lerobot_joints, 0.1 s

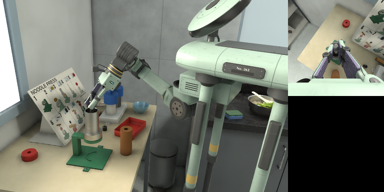R joints 19 102 -49 130 -85 94 60, 490 322 263, 34 48 -81, 82 -57 0, 13. Torso joints 617. Base. Camera -143 907 644, 51 -77 -37, -82 -56 4
{"j1.pos": 19.1, "j2.pos": 102.0, "j3.pos": -49.0, "j4.pos": 130.3, "j5.pos": -85.4, "j6.pos": 94.5, "j7.pos": 60.3, "grip.pos": 11, "t1.pos": 617.1, "forward.pos": 0.0, "left.pos": 0.0, "turn_left.pos": 0.0}

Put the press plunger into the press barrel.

{"j1.pos": 19.1, "j2.pos": 102.0, "j3.pos": -49.0, "j4.pos": 130.3, "j5.pos": -85.4, "j6.pos": 94.5, "j7.pos": 60.3, "grip.pos": 25, "t1.pos": 617.1, "forward.pos": 0.0, "left.pos": 0.0, "turn_left.pos": 0.0}
